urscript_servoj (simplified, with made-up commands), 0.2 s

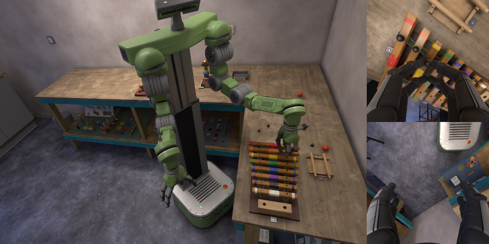R joints 28 -36 91 63 105 165 -13, 387 -362 144, 0 0 -100, 0 100 0, 126, tips 18 -74 147, 18 74 147, -18 74 147, -18 -74 147. L joints -4 -3 75 37 126 140 -72, 542 164 112, 0 0 -100, 92 -39 0, 11, tips 18 13 147, 18 -14 147, -18 -7 144, -18 7 144. Torso joints 741. Base. Camera 906 -571 955, -68 39 -62, 60 79 -15
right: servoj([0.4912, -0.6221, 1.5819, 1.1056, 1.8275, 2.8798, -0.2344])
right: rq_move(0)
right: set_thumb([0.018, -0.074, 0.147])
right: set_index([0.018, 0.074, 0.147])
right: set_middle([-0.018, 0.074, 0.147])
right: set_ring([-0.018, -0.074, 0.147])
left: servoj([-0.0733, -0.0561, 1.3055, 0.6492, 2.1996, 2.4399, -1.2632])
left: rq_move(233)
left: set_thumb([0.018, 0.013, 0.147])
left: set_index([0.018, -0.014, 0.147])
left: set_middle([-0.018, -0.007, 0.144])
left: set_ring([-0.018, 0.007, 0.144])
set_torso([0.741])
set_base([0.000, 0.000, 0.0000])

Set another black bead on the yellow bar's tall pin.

right: servoj([0.4916, -0.6240, 1.5834, 1.1062, 1.8276, 2.8804, -0.2350])
left: servoj([-0.0815, -0.0520, 1.2994, 0.6552, 2.2076, 2.4387, -1.2530])
left: rq_move(255)
left: set_thumb([0.018, 0.007, 0.144])
left: set_index([0.018, -0.005, 0.144])
left: set_middle([-0.018, -0.006, 0.144])
left: set_ring([-0.018, 0.006, 0.144])
set_base([0.000, 0.000, -0.0001])
